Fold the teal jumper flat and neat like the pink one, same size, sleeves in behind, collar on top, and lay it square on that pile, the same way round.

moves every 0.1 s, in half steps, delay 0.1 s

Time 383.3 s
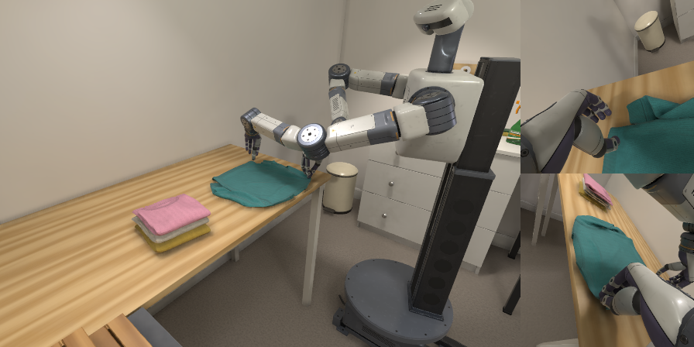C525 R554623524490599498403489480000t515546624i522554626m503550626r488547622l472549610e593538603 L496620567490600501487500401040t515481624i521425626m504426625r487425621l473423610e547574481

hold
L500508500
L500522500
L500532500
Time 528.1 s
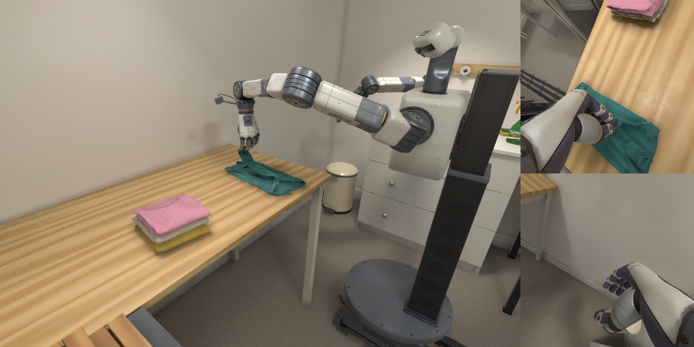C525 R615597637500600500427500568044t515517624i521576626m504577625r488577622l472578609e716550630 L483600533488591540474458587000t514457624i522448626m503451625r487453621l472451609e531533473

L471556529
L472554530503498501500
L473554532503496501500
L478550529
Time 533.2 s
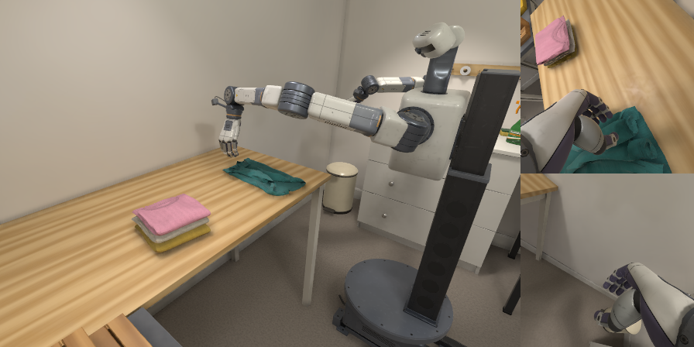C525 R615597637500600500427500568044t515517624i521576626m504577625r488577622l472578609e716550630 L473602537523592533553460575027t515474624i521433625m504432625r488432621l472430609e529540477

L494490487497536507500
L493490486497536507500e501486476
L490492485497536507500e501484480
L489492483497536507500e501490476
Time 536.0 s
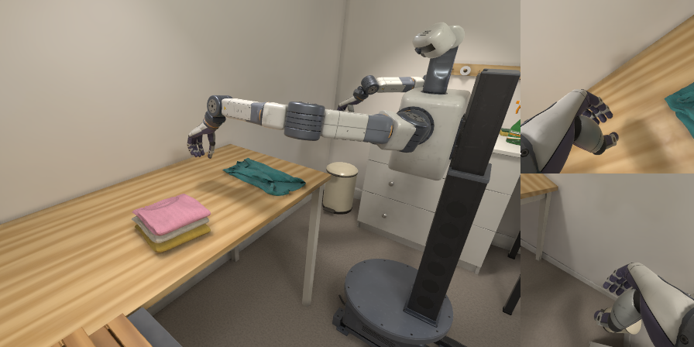C525 R615597637500600500427500568044t515517624i521576626m504577625r488577622l472578609e716550630 L451596510500600500582500443027t515474624i521433625m504432625r488432621l472430609e531546440

Lt515495500i500489501m500495502r500499501
Lt539476492i502464498m499474504r499486503l499496500
Lt549456477i504441485m499442496r497463500l494481498
Lt535443462i505443475m500431482r496438485l490464490
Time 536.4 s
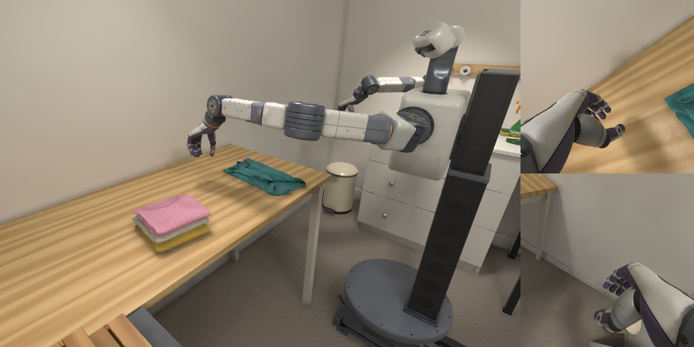C525 R615597637500600500427500568044t515517624i521576626m504577625r488577622l472578609e716550630 L451596510500600500583500444038t554453617i523396623m503403630r487415624l470423609e531546440

Lt502442456m501444473r496443476l490458480
Lt487463471i501485488m501471479r498468482l495471482
Lt487484489i501492492m500489489r499490492l498485487
Lt494497499r500493493l499493493
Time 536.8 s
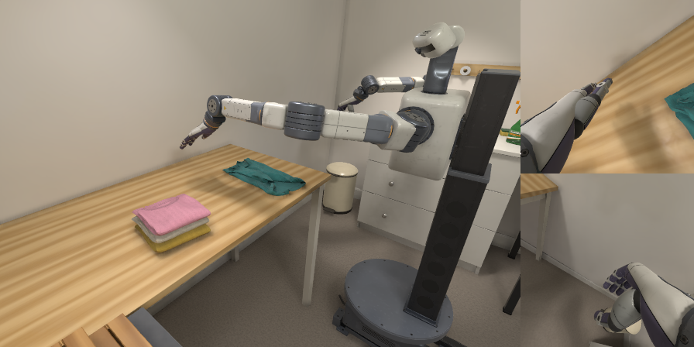C525 R615597637500600500427500568044t515517624i521576626m504577625r488577622l472578609e716550630 L451596510500600500583500444029t559398575i526360600m504348603r483361603l461381590e531546440

L503500501t496497498m500499499
L516500506501502502500t498499499
L530500513503504505500l500499499e509492477
L547502520507504507500
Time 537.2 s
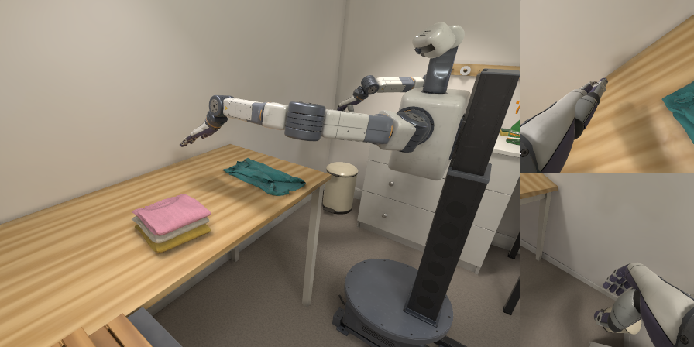C525 R615597637500600500427500568044t515517624i521576626m504577625r488577622l472578609e716550630 L454596512498600501582502442029t555396574i527357597m504347602r483355597l460377585e532545438

L557502525509506511500
L565506526511506512500
L570508530511508512500
L568508530511508512500
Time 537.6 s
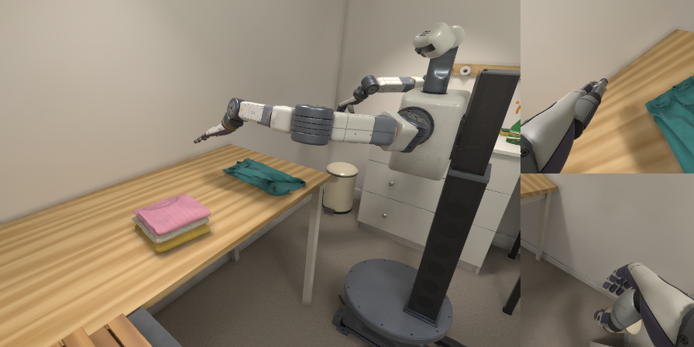C525 R615597636500600500427500568044t515517624i521576626m504577625r488577622l472578609e716550630 L467597518490599508578513439030t555396574i527357597m504347602r483355597l460377585e535546429

L562510528511508512500
L558516526509506511500e508506483
L553522525508504509500
L553530525507504507500
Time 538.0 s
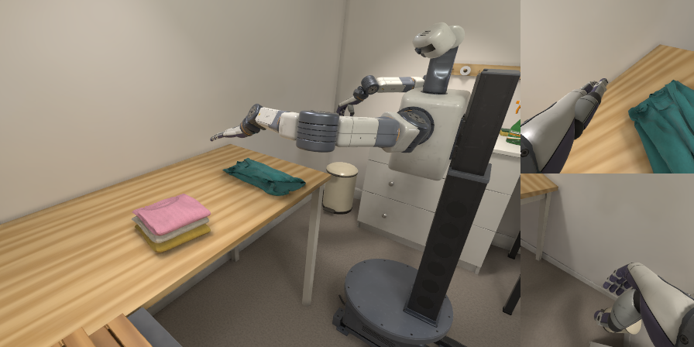C525 R615597637500600500427500568044t515517624i521576626m504577625r488577622l472578609e716550630 L480600524481597516574525437030t555396574i527357597m504347602r483355597l460377585e537548424

L550542525506504506500
L547552524506504506500
L546558522506504506500
L543566522506504506500
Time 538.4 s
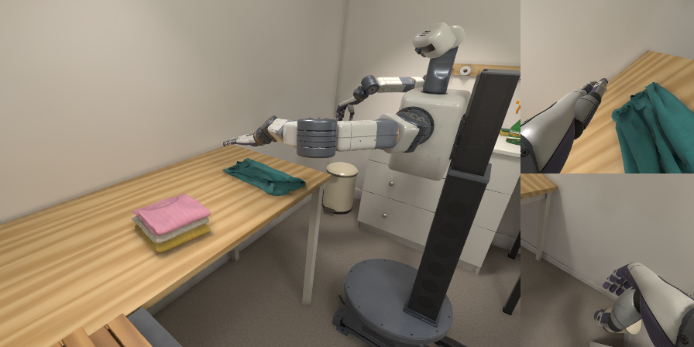C525 R615597637500600500427500568044t515517624i521576626m504577625r488577622l472578609e716550630 L490611530477595521571531436030t555396574i527357597m504347602r483355597l460377585e536554425

L539572520507504507500
L534572518506504506500
L527568516504504507500e492528520
L520556513503502505500e492524517
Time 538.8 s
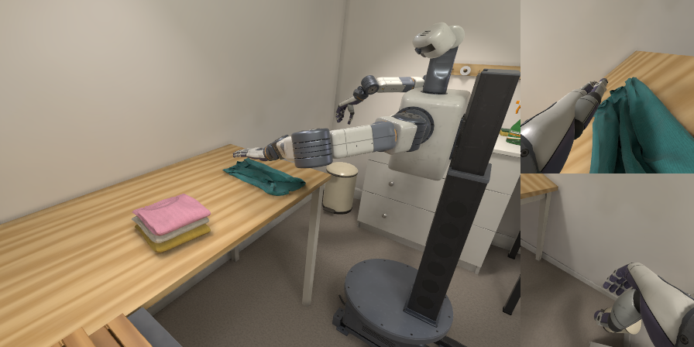C525 R615597636500600500427500568044t515517624i521576626m504577625r488577622l472578609e716550630 L497626534473593525567537436030t555396574i527357597m504347602r483355597l460377585e534561428

L516542509504502502500e497526509
L507524503e499516506
hold
hold
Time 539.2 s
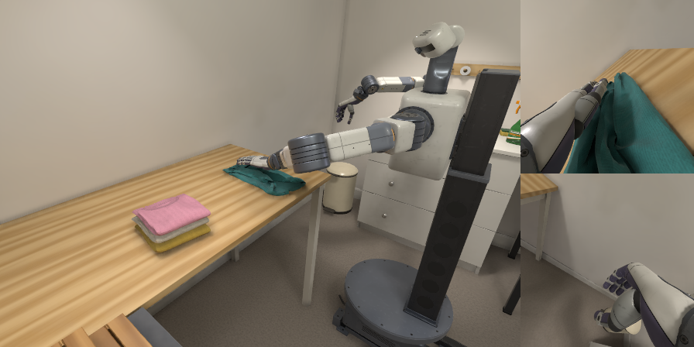C525 R615597636500600500427500568044t515517624i521576626m504577625r488577622l472578609e716550630 L499632535473592527566539436030t555396574i527357597m504347602r483355597l460377585e533564429

hold
L501508502
L503516505
L503520505498500501500
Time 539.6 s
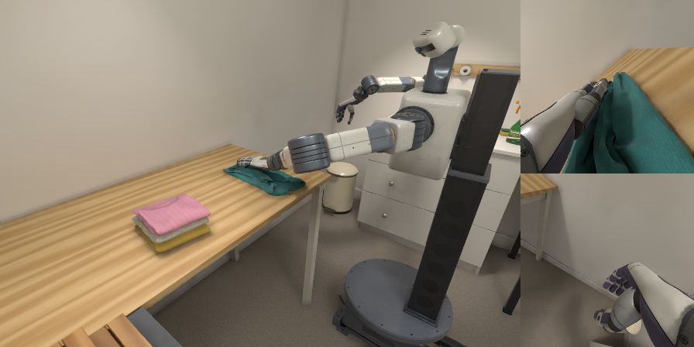C525 R615597636500600500427500568044t515517624i521576626m504577625r488577622l472578609e716550630 L500633536473592527566538436030t555396574i527357597m504347602r483355597l460377585e533565430

L502518506499500503500
L502518506
L502516506
L502512503
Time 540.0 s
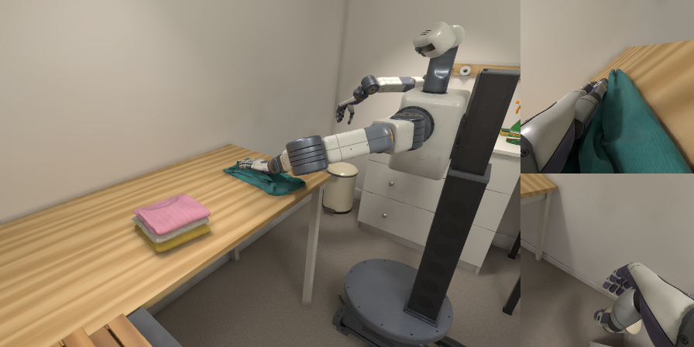C525 R615597637500600500427500568044t515517624i521576626m504577625r488577622l472578609e716550630 L500637537472592527566539436030t555396574i527357597m504347602r483355597l460377585e533568432

hold
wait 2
L500502500
L500506500
L500510500
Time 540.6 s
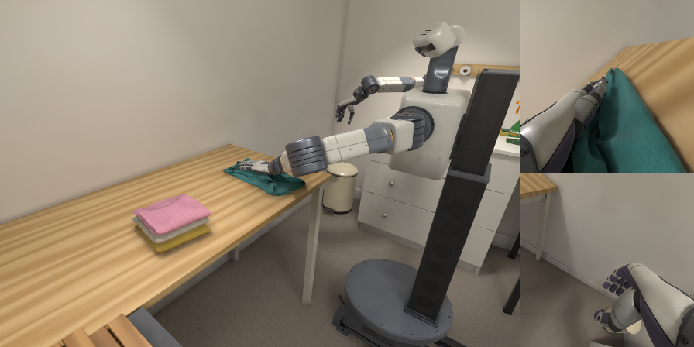C525 R615597637500600500427500568044t515517624i521576626m504577625r488577622l472578609e716550630 L500638537472592527566539436030t555396574i527357597m504347602r483355597l460377585e532568433

L500510500
L500510500
L500510500
L500510500
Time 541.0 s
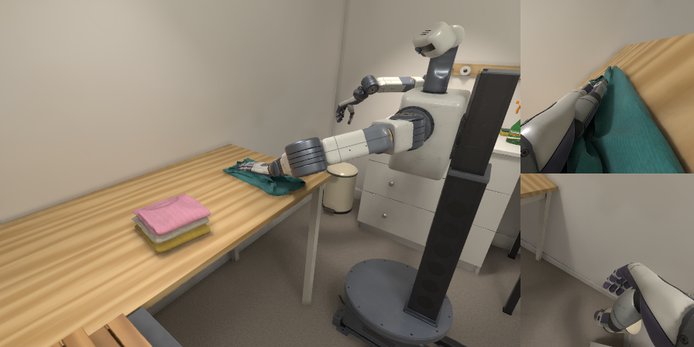C525 R615597637500600500427500568044t515517624i521576626m504577625r488577622l472578609e716550630 L500640537472592527566539436030t555396574i527357597m504347602r483355597l460377585e532570433

L500510500
L500508500
hold
hold
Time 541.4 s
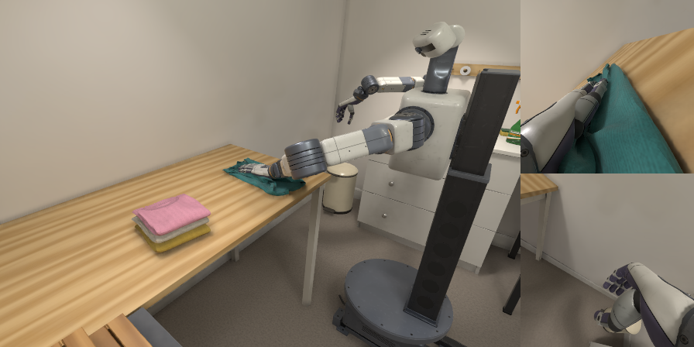C525 R615597637500600500427500568044t515517624i521576626m504577625r488577622l472578609e716550630 L500642537472592527566539436030t555396574i527356597m504347602r483355597l460377585e532570433

hold
Li499500500
hold
L497502502i499500501
L494504506
L491504511i500501501
L486506514
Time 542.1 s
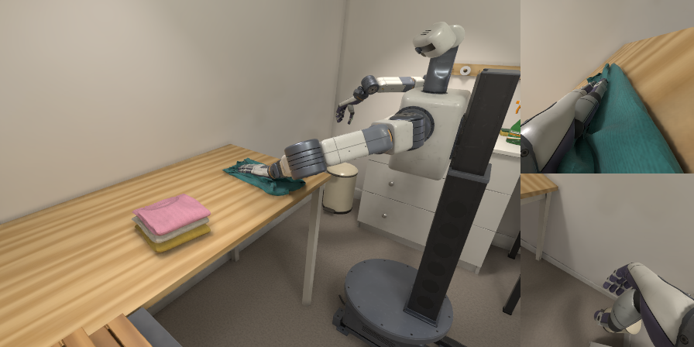C525 R615597636500600500427500568044t515517624i521576626m504577625r488577622l472578609e716550630 L499642538472592527566539436030t555396574i526356596m504346602r483355597l460377585e532571435

L482506517499500498500
L479506519i501501501
L480506520
L478508522i501502502r499501501
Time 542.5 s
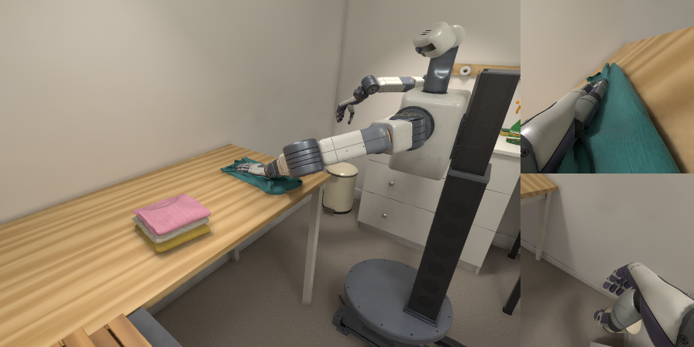C525 R615597636500600500427500568044t515517624i521576626m504577625r488577622l472578609e716550630 L495643542471592527566540436031t555396574i527356596m504346601r483355597l460377585e531571439

L477508520
L480508520m500502501
L479508519m500502502
L481510518i500503503
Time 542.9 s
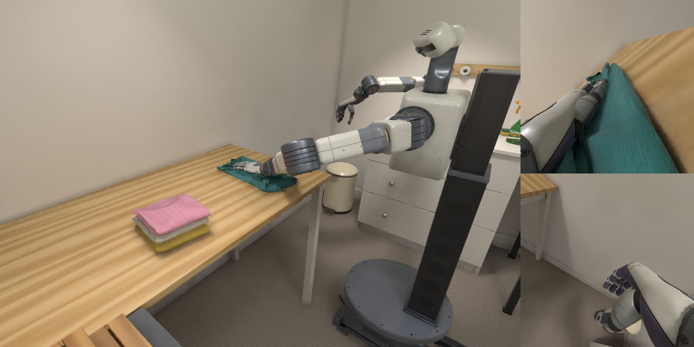C525 R615597636500600500427500568044t515517624i521576626m504577625r488577622l472578609e716550630 L491643546471592528566540436030t555396574i527356596m504346601r482355597l460377585e529572443

L484510515
L487508513
L491510508l500501500
Li500503504
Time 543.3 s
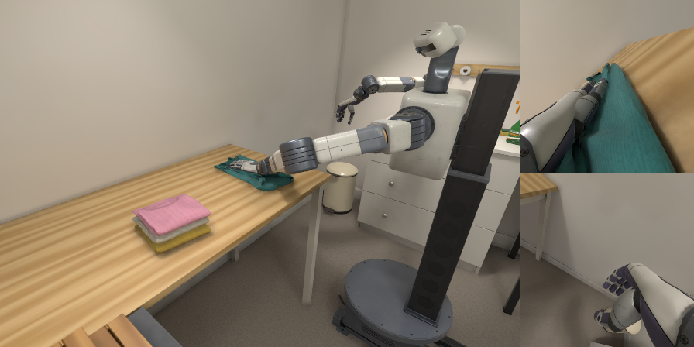C525 R615597636500600500427500568044t515517624i521576626m504577625r488577622l472578609e716550630 L488643549471591528566540436030t555396574i527356596m504346601r482355597l460377585e529573446

Lm501502503r500501502
hold
hold
Lm500503503r500501501l500500501
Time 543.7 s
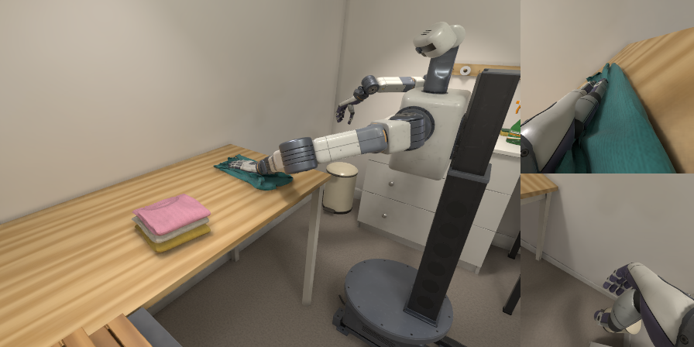C525 R615597636500600500427500568044t515517624i521576626m504577625r488577622l472578609e716550630 L488643549471591528566541436030t555396574i527356596m505346602r482355598l460378585e529573446

Lr500500499
L499510498i500503504r501500500
Lr501501501
Ll500500499
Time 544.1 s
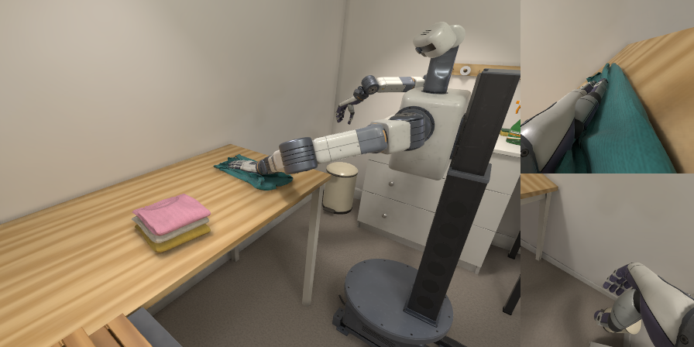C525 R615597636500600500427500568044t515517624i521576626m504577625r488577622l472578609e716550630 L488643549471591528565541436030t555396574i527356597m504346602r483355597l460377586e529573446

hold
Lt499500500
Lr500501501
Lt498499500i499504504l500500501
L495510503t498499500
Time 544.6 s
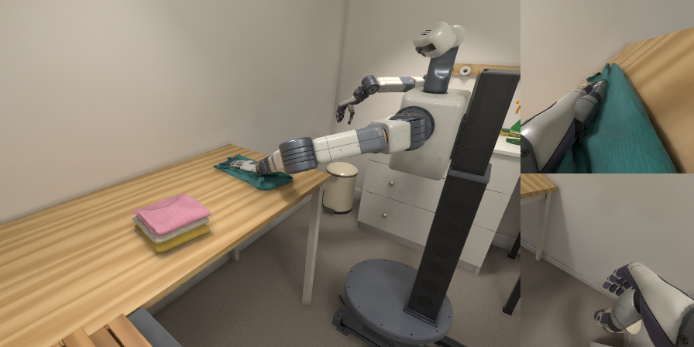C525 R615597636500600500427500568044t515517624i521576626m504577625r488577622l472578609e716550630 L488643549471591528565541436030t554396574i527356597m505347602r483355597l460377584e529573446

L489510509t497499500
L484512515t498499500
L480512520t502500500
L475512524t503501500i500503503
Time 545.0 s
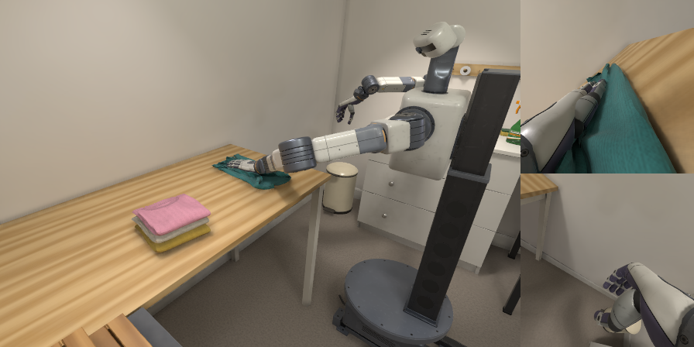C525 R615597636500600500427500568044t515517624i521576626m504577625r488577622l472578609e716550630 L485643552471591528565541436029t553395574i526357597m504347602r483355598l460377585e528573449

L472512526t503501500
L472512526t499500500r499501501
L472512526t501500500
L470512527i501504504
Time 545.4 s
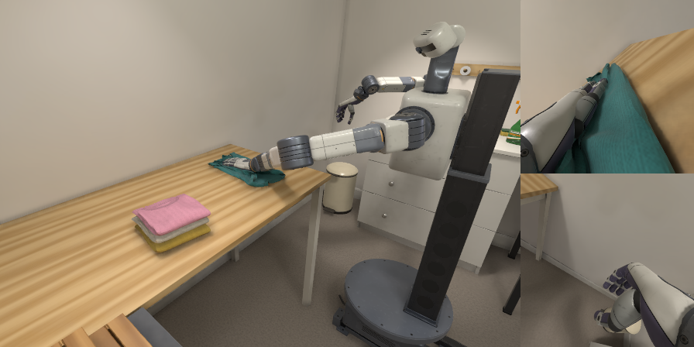C525 R615597636500600500427500568044t515517624i521576626m504577625r488577622l472578609e716550630 L479643558471591528565541436029t555396574i526356596m504347602r482355597l460377585e527574456

L471512529t501500500r500501501
L471514529
L473514528
L473514528t501501500
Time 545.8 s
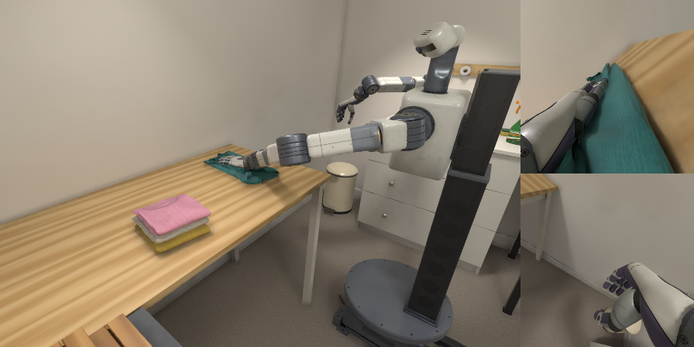C525 R615597636500600500427500568044t515517624i521576626m504577625r488577622l472578609e716550630 L473643564470591529565541436030t556396574i527357596m504347602r482355597l460377585e527575464

L473514528
L470514527t500500501
L472514526
L473514525
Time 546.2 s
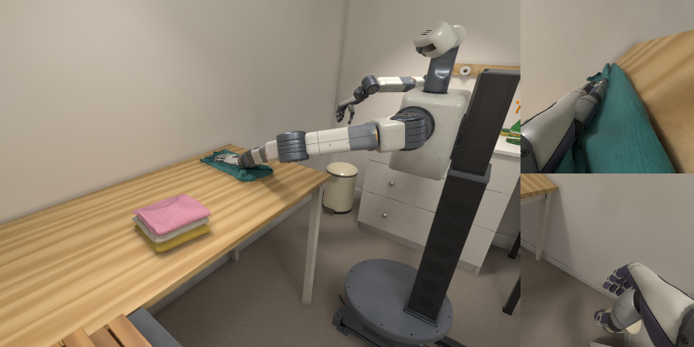C525 R615597636500600500427500568044t515517624i521576626m504577625r488577622l472578609e716550630 L466643570470591529565541436030t556397575i527357596m505347602r482355597l460377585e527575472

L477514523t499500500i499503505l500500499
L482514519
L486514514t499500500
L493514507m500503503
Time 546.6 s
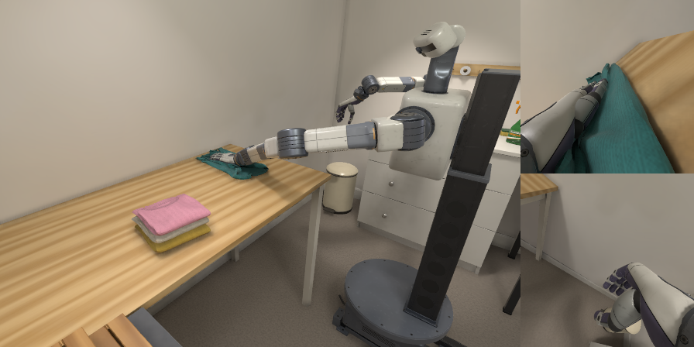C525 R615597636500600500427500568044t515517624i521576626m504577625r488577622l472578609e716550630 L462643574470591529565541436030t555396575i526356597m504347602r482355597l460377584e528575479

Li500504504l500500501
Lt500499500i500504503
hold
L502514499i500504503
L502500499m500501502
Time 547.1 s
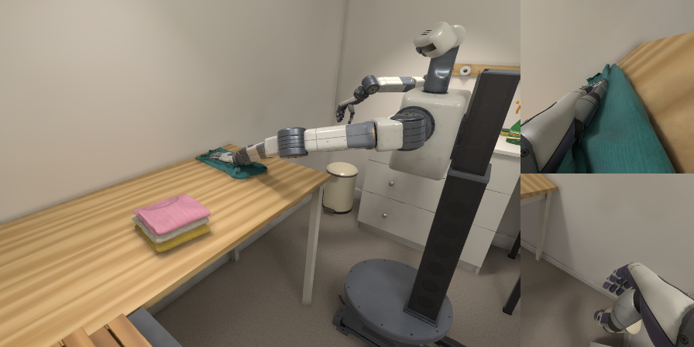C525 R615597636500600500427500568044t515517624i521576626m504577625r488577622l472578609e716550630 L462643574470591529565541437029t555396574i526357598m504348603r482356598l460377585e528575480

L503482498i501504502
L504460495495498496500t501500500i501503501m500499500r500499499
L504440492495494496500i501498495m500499498
L505424475497490495500i500496495m500499498e491424475
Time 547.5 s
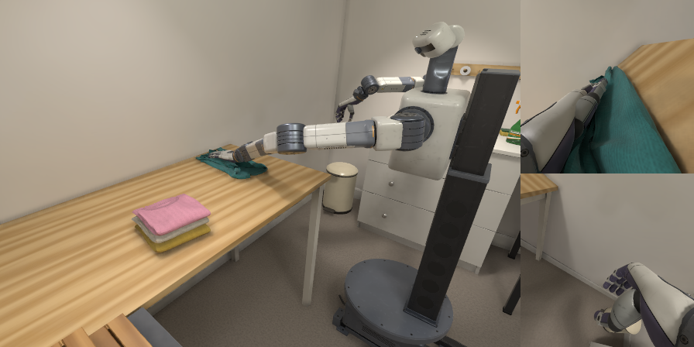C525 R615597637500600500427500568044t515517624i521576626m504577625r488577622l472578609e716550630 L462637574472592527567539437027t556396574i527362601m504348604r482356598l460377585e527566478

L509420456497486495500t501500500i500497498
L509426437495484496500
L507434428494486494500
L507442423496484493500t497499500i500499499e505446435
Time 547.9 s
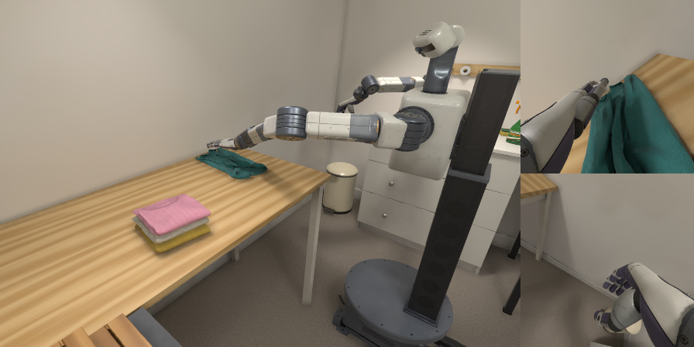C525 R615597637500600500427500568044t515517624i521576626m504577625r488577622l472578609e716550630 L464620563472594521574535443029t557397574i527358598m504347602r482355597l460377585e526552466

L505454425497482495500t496499500
L501462422497478495500t497499500
L497466420497476495500t500499500
L496470418497476495500t502500500
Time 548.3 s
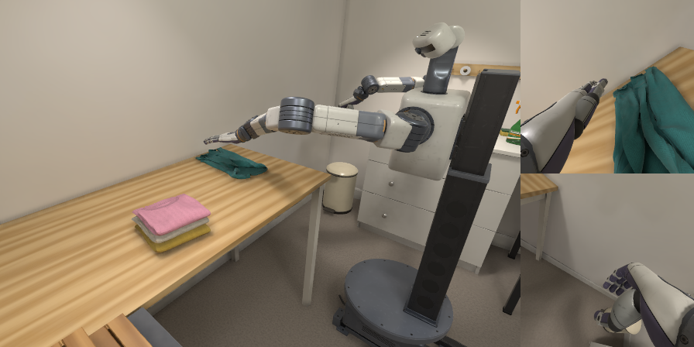C525 R615597637500600500427500568044t515517624i521576626m504577625r488577622l472578609e716550630 L465611546473595515583531454029t554396574i527357597m504347602r482355597l460377585e528546452

L496472414497476495500t502501500e514500433
L494474411497476495500
L491478407497476495500t497499500
L491478407497476495500t500499500
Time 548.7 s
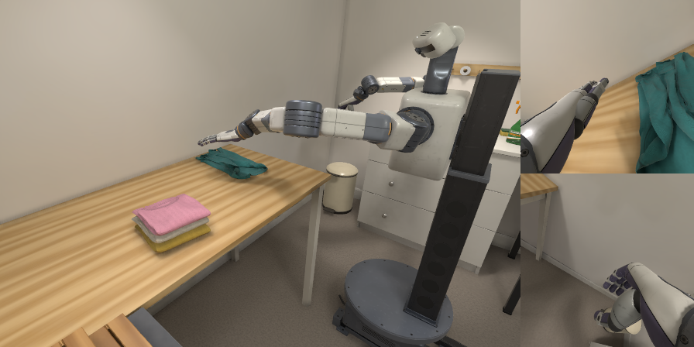C525 R615597637500600500427500568044t515517624i521576626m504577625r488577622l472578609e716550630 L464605527474596508591527470030t557397574i527357597m504347602r482355597l460377585e531546438

L492480405497476495500t499500500
L491480407497476495500t502501500e522498447
L491484407497476495500e523498451
L491484410498476494500t499500500
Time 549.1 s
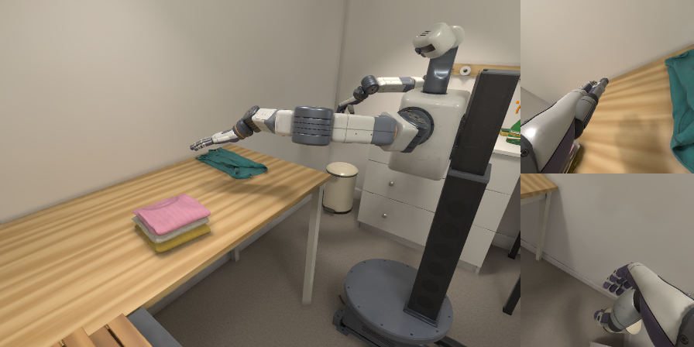C525 R615597637500600500427500568044t515517624i521576626m504577625r488577622l472578609e716550630 L462600506476597502596524486030t557397574i527357597m504347602r482355597l460377585e536546426

L491484410498474494500
L491484410498474494500
L491486410498476494500
L491488410499476496500t500499500
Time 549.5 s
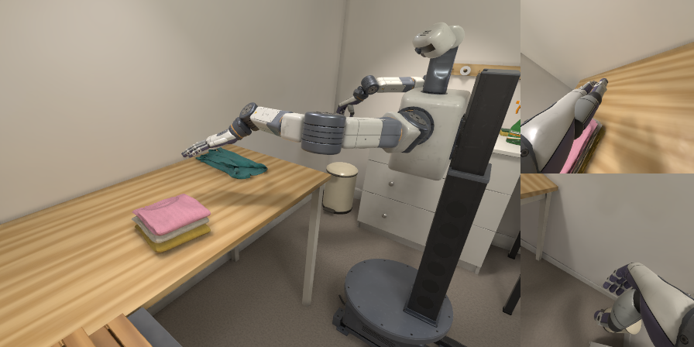C525 R615597637500600500427500568044t515517624i521576626m504577625r488577622l472578609e716550630 L461597486481598498598519505030t556397574i527357597m504347602r482355597l460377585e541549417

L491488410501476494500
L491490415501476494500
L492492423499480496500
L494494440498484497500
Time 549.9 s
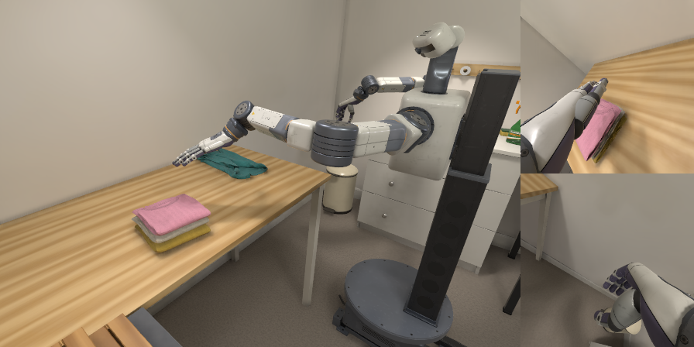C525 R615597636500600500427500568044t515517624i521576626m504577625r488577622l472578609e716550630 L459595467485599496596515522029t556396574i527357597m504347602r482355597l460377585e546552411

L493496454498486497500
L495498474
L499500491
L500500500500500500500
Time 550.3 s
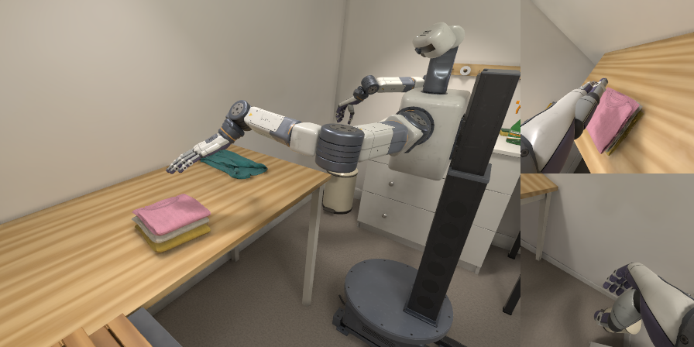C525 R615597637500600500427500568044t515517624i521576626m504577625r488577622l472578609e716550630 L458594459488599494595514529029t556396574i527357597m504347602r482355597l460377585e547553409

hold
hold
Lt501501501i499507506m500502503r500500501
Lt503503502i498527515m500518513r501509508l500503502
Lt507505502i497545512m500545517r503532517l502516511
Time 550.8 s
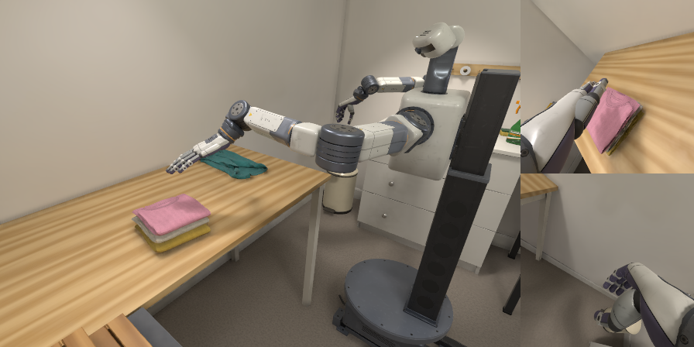C525 R615597637500600500427500568044t515517624i521576626m504577625r488577622l472578609e716550630 L458594459488599494595514529022t557397575i526367605m504352607r482357600l460378586e547553409

Lt505505503i497549502m500556508r504554512l505535512
Lt506505503i498534493m500543497r503549500l507544504
Li499517494m500522494r502533492l505535495
Lm500509497
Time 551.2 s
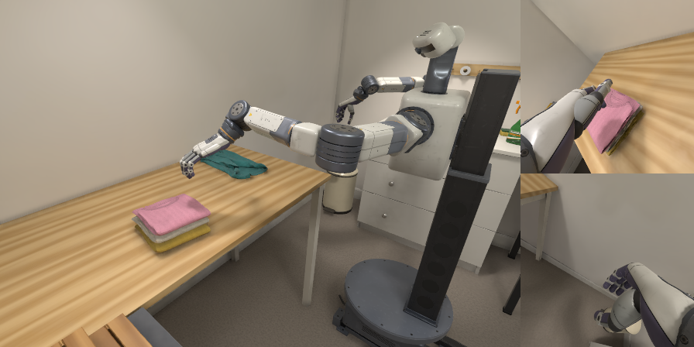C525 R615597637500600500427500568044t515517624i521576626m504577625r488577622l472578609e716550630 L458594459488599494595514529000t564403578i523418605m504411614r487416608l467425595e547553409

Lt501502501m500505497l501507496
hold
Lt499500500i500495502m500499500
Lt497497498i501474509m500483507r499492504l500498502
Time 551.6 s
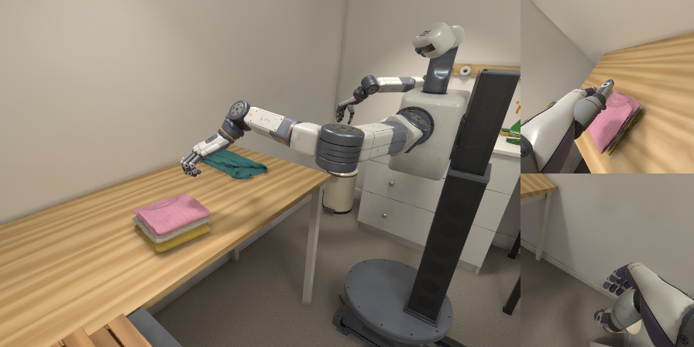C525 R615597637500600500427500568044t515517624i521576626m504577625r488577622l472578609e716550630 L458594459488599494595514529000t564404579i523419605m504415612r487422606l468432591e547553409

Lt495494497i503452502m500457506r498471509l498484508
Lt497496497i503451493m500448497r497452503l495467508
Lt496496497i502469488m500458489r496448488l493456495
Lt495497499i501486490m500476487r498465483l494466489
